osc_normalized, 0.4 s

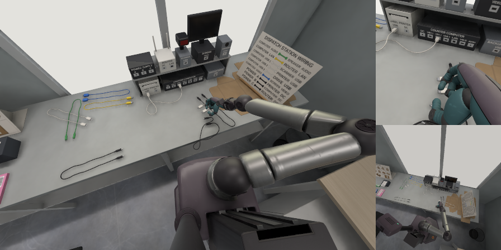R 453 -19 91, -9 48 -87, 99 17 0, 8, tips 18 30 107, 18 64 108, 6 43 74, -10 40 66, -22 39 60. Base. Head -6 61. Camera 6 144 753, 48 -5 -87, -11 -99 0

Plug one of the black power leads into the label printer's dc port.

[0.013, -0.081, -0.234, 0.000, 0.000, 0.000, 0.82, 0.000, 0.000, 0.000, 0.000, 0.000, 0.000, 0.000, 0.000, 0.000, 0.000, 0.000, 0.000, 0.000, 0.000, 0.000, 0.000, 0.000, 0.000, 0.000, 0.000]
